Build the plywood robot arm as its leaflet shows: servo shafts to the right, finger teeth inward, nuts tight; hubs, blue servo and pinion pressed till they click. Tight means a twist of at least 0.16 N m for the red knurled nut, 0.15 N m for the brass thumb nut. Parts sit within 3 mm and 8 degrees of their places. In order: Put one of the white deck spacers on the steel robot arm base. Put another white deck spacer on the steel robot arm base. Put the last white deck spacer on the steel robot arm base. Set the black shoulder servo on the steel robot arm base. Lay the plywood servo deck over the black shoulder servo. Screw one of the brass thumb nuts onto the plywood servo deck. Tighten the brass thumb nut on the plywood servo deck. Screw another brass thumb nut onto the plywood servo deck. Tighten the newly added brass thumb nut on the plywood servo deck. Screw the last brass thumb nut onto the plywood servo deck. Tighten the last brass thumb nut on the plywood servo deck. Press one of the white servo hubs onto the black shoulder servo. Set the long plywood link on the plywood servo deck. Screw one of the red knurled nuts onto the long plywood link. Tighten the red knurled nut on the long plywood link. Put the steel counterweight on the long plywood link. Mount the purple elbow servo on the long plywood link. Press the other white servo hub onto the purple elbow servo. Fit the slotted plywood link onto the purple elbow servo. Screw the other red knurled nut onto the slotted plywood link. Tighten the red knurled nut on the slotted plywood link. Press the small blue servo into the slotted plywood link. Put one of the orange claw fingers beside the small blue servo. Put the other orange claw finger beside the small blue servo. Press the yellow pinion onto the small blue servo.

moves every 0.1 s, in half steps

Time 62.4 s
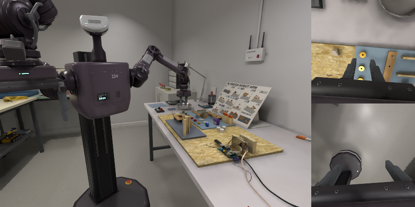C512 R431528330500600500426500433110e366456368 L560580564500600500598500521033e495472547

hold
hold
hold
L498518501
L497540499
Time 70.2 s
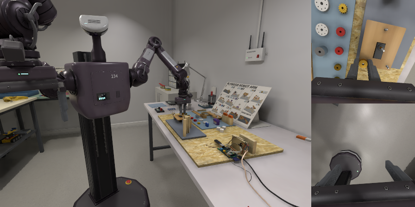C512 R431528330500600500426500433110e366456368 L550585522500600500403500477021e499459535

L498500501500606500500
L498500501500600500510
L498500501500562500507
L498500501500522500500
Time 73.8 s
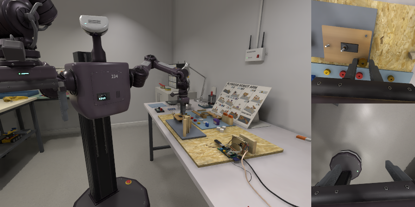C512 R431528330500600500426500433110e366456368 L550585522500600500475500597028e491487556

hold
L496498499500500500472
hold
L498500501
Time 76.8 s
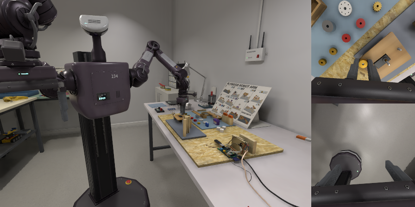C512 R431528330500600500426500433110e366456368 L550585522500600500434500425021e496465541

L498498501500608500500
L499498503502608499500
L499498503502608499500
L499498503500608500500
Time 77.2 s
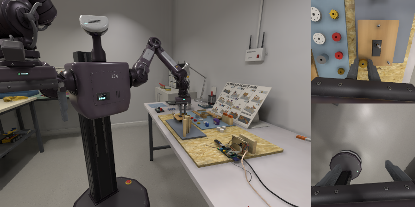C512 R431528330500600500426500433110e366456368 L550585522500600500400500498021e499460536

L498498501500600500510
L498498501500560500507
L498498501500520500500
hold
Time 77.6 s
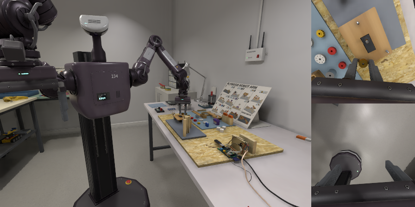C512 R431528330500600500426500433110e366456368 L550585522500600500406500534031e500457532

hold
hold
L498500501500492500500
L498500501500456500500
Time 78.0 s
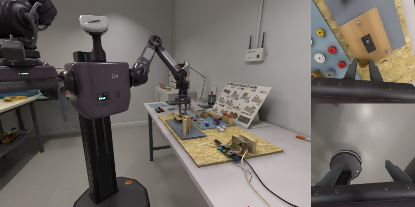C512 R431528330500600500426500433110e366456368 L550585522500600500404500528028e500457532

L498498501500414500500
L498498501500396500500e488522532
L498498501500392500500
L498500501500392500500
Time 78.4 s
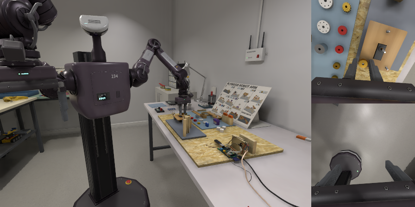C512 R431528330500600500426500433110e366456368 L550585522500600500412500452028e498462538

L499500503502394499500
L498498501502394499500
L497498499499392498500
L498498501499392498500
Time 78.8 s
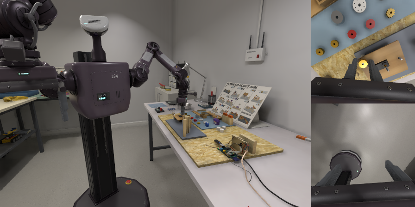C512 R431528330500600500426500433110e366456368 L550585522500600500475500403028e496466543

L498498501500394500500
L498498501500394500500
L498500501500392500500e494528524
L498500501500392500500
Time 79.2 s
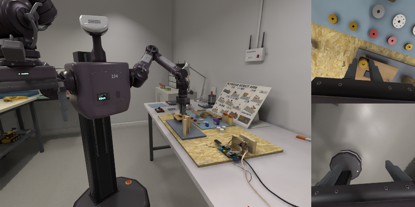C512 R431528330500600500426500433110e366456368 L550585522500600500554500416028e494471547

L498498501500392500500
L498498501500394500500
L498498501500394500500
L498498501500392500500
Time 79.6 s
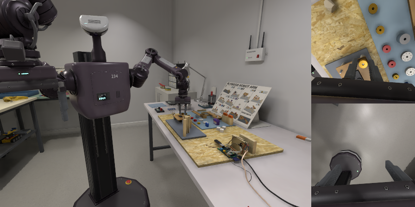C512 R431528330500600500426500433110e366456368 L550585522500600500598500481028e493476551

L498498501500392500500
L498500501500392500500
L498500501500394500500
L497498499500394500500e498526513
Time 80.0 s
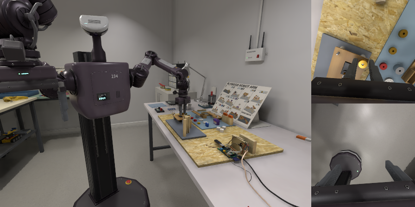C512 R431528330500600500426500433110e366456368 L550585522500600500581500559028e492480553

L498498501500392500500
L498498501500392500500
L498498501500394500500
L498498501500394500500
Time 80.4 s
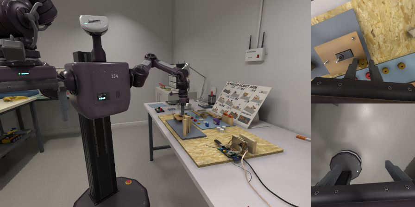C512 R431528330500600500426500433110e366456368 L550585522500600500512500599028e492485555

L498500501499400498500
L498500501500438500500
L497498499500478500500
hold
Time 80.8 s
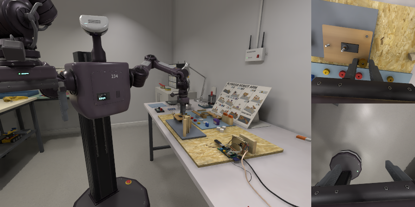C512 R431528330500600500426500433110e366456368 L550585522500600500474500597028e491487556

L498498501500500500472
hold
hold
hold
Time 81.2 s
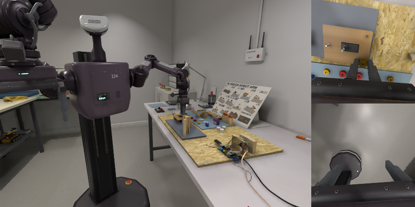C512 R431528330500600500426500433110e366456368 L550585522500600500474500597021e491487556

hold
hold
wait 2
L496498501500546500500e502498499
L496498501500592500500
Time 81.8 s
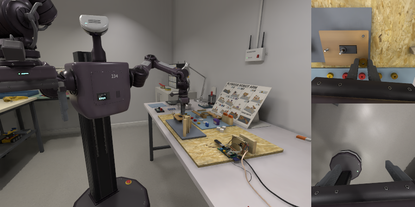C512 R431528330500600500426500433110e366456368 L550585522500600500498500600021e491487556

L496498501500606500500
L496498501500606500500
L496498501502608499500
L497500503502608499500e505482490
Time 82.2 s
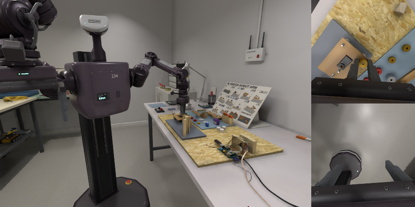C512 R431528330500600500426500433110e366456368 L550585521500600500571500570021e492482554

L497500503500608500500
L497498503500608500500
L497500503502608499500
L499500503502608499500e507484489
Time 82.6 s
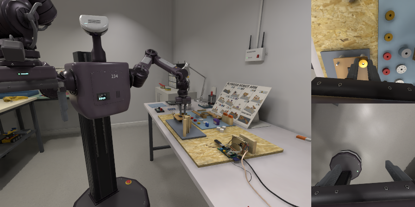C512 R431528330500600500426500433110e366456368 L550585521500600500600500496021e493477552

L499500503502608499500
L499498503500608500500
L499500503500608500500
L499500503502608499500
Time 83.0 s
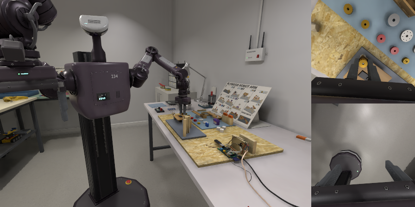C512 R431528330500600500426500433110e366456368 L550585521500600500565500424021e494473549

L499500503502608499500
L499498503500606500500
L499500503500608500500e507482485
L501500502500608500500
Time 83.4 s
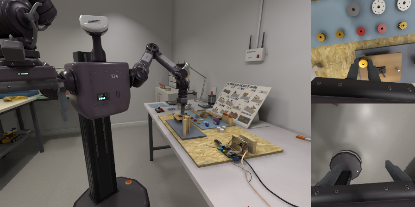C512 R431528330500600500426500433110e366456368 L550585522500600500489500401021e495468545

L501500502500608500500
L501498502500606500500
L500500500500606500500
L500500500500608500500
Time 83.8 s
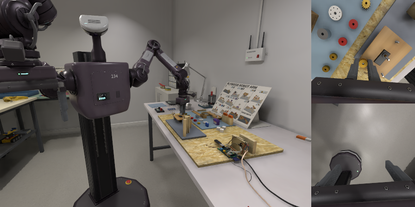C512 R431528330500600500426500433110e366456368 L550585522500600500420500440021e497463540

L500500500500608500500
L498500501500608500500e507484478
L498500501500608500500
L498500501500600500510
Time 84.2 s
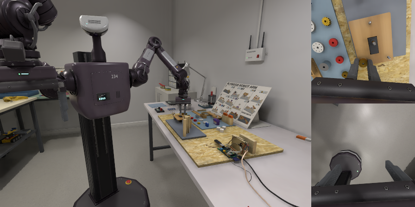C512 R431528330500600500426500433110e366456368 L550585522500600500401500517021e499459535

L498500501500562500508
hold
hold
hold
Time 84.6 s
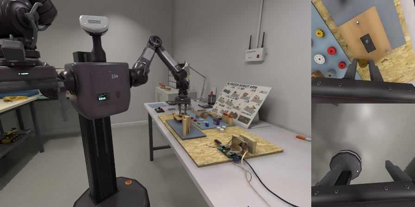C512 R431528330500600500426500433110e366456368 L550585522500600500406500534029e500458532

hold
L498498501500492500500
L498498501500456500500
L498498501499418498500
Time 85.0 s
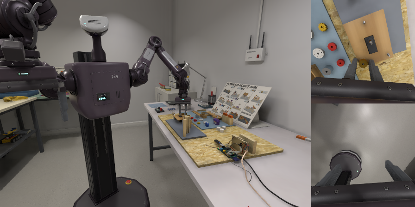C512 R431528330500600500426500433110e366456368 L550585522500600500401500512029e500459533

L498498501499400498500
L498498501500396500500
L498498501500396500500
L498498501500396500500
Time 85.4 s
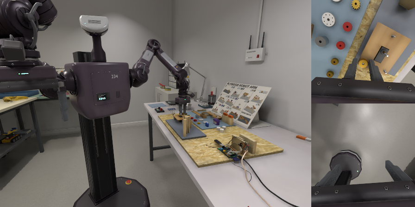C512 R431528330500600500426500433110e366456368 L550585522500600500422500438029e498463539

L498498501500396500500
L500500500499398498500e495526527
L498500501499396498500
L498498501500396500500
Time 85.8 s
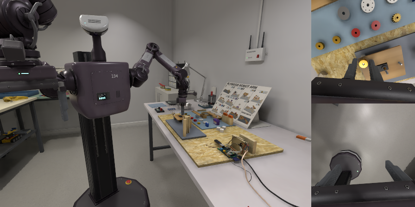C512 R431528330500600500426500433110e366456368 L550585522500600500489500401029e495467544

L498498501500396500500
L500498500500398500500
L498498501500398500500
L496500501500396500500
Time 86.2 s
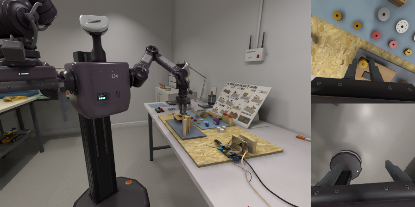C512 R431528330500600500426500433110e366456368 L550585522500600500563500422029e494472548

L498500501500396500500
L497498499500396500500e497526516
L497498499500396500500
L498498501500398500500
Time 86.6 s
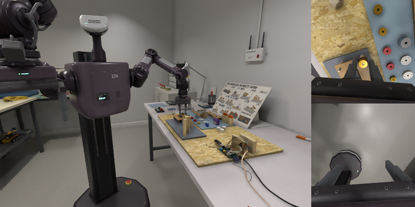C512 R431528330500600500426500433110e366456368 L550585522500600500600500490029e493477551

L499498503500396500500
L498500501500396500500
L498500501500396500500
L498498501500396500500e498524511
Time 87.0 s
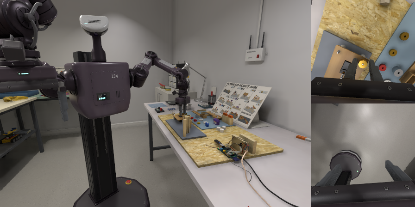C512 R431528330500600500426500433110e366456368 L550585522500600500577500564029e492481553

L498498501500396500500
L498498501500404500500
L498498501500442500500
L497498499500480500500
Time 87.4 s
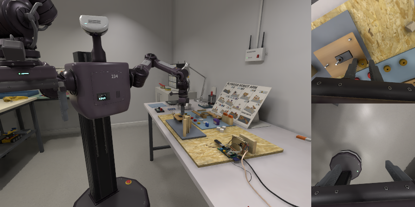C512 R431528330500600500426500433110e366456368 L550585522500600500531500595029e492484555

hold
L498498501499500498471
hold
L498498501500500500500
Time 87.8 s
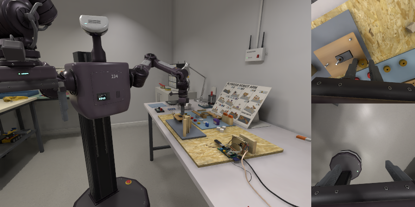C512 R431528330500600500426500433110e366456368 L550585522500600500531500595022e491484555

hold
hold
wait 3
L498500501500544500500
L498500501500588500500
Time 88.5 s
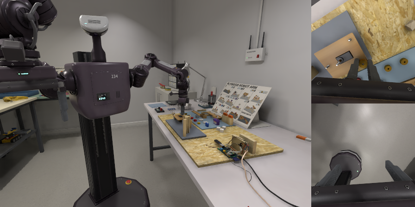C512 R431528330500600500426500433110e366456368 L550585522500600500543500590021e492484555

L498500501500602500500e505484492
L498500501500604500500
L498500501500604500500
L498500501500604500500
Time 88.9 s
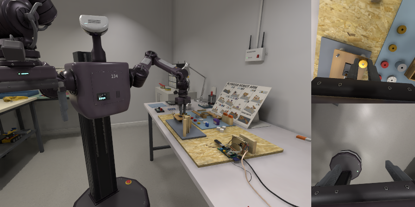C512 R431528330500600500426500433110e366456368 L550585522500600500594500533021e493479553

L498500501500604500500e505484490
L498498501500604500500
L498500501500602500500
L498500501500602500500
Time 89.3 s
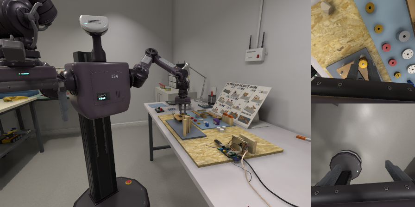C512 R431528330500600500426500433110e366456368 L550585522500600500590500457021e494475550

L498500501500604500500
L498500501500604500500
L498500501500604500500e506484487
L498500501500604500500
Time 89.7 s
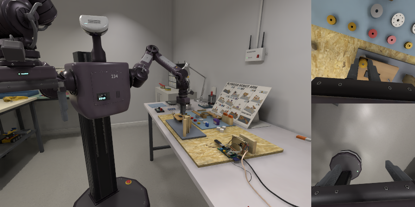C512 R431528330500600500426500433110e366456368 L550585522500600500533500405021e495471547

L498500501500604500500
L498500501500604500500
L498500501500604500500
L498500501500604500500
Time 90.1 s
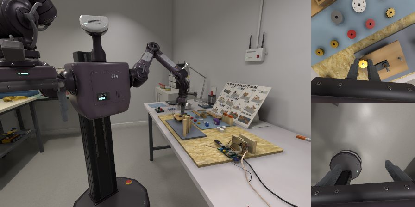C512 R431528330500600500426500433110e366456368 L550585522500600500456500410021e497466542

L499498503500604500500
L499498503499598498500
L498498501499562498500e504492492
hold
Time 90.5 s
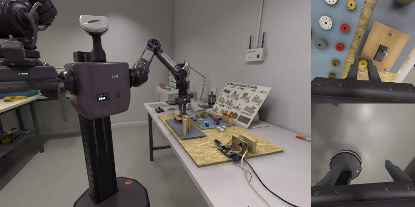C512 R431528330500600500426500433110e366456368 L550585522500600500411500455021e498462539

L498498501500504500500
hold
L498498501500508500500
L498498501500546500500
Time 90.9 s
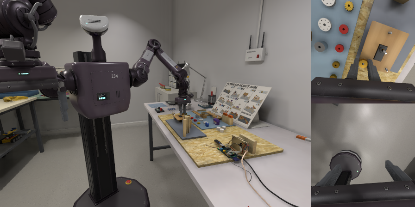C512 R431528330500600500426500433110e366456368 L550585522500600500409500458021e498462539

L498498501500580500500
L498498501500560500500
hold
hold
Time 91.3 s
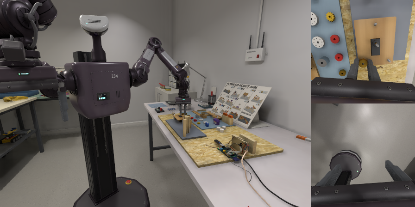C512 R431528330500600500426500433110e366456368 L550585522500600500400500495021e499460536

hold
L498498501500546500500
L498498501500584500500
L498498501500562500500
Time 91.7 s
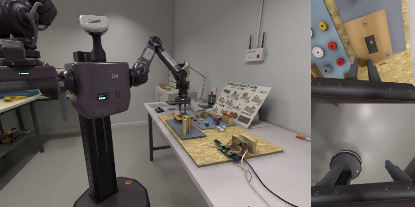C512 R431528330500600500426500433110e366456368 L550585522500600500404500527022e500458533

L498498501500522500500
hold
hold
L498498501500500500510
hold
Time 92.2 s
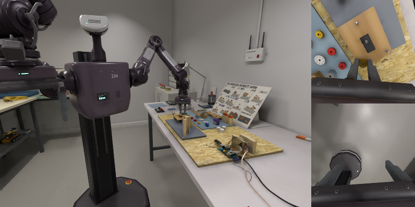C512 R431528330500600500426500433110e366456368 L550585522500600500407500536021e500458532

hold
hold
hold
hold
L498488501
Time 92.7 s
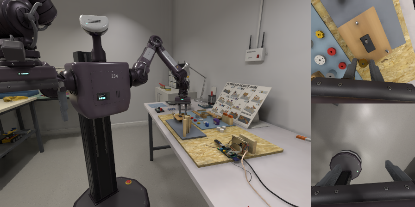C512 R431528330500600500426500433110e366456368 L550585522500600500407500536031e500458532

L499466503499498498500e474492503
L501456508499474498503e458510532
L504462518500438500500e457546569
L509476524500414500500e470560570
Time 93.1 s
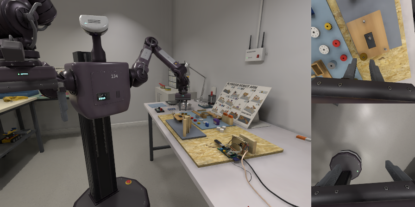C512 R431528330500600500426500433110e366456368 L551577523500600500401500514031e492461540

L510488528500404500500e488544543
L510494528501402502500e497526522
L510496526500402500500e500522517
L510498526500402500500e500522517
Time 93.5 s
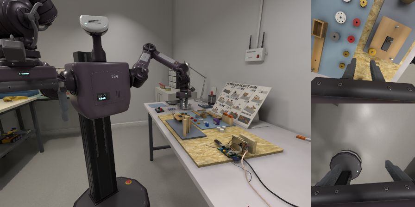C512 R431528330500600500426500433110e366456368 L553576529500600500418500443034e490469547

L510498528500402500500
L510498526500402500500
L510498526502402499500
L510500526502402499500
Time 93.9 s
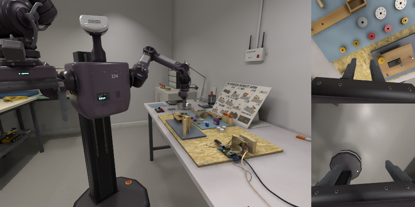C512 R431528330500600500426500433110e366456368 L556576535500600500478500402034e490473550

L510502526500402500500
L510502528499402498500e502530516
L510504528499402498500e502530516
L508504529500402500500e506518506
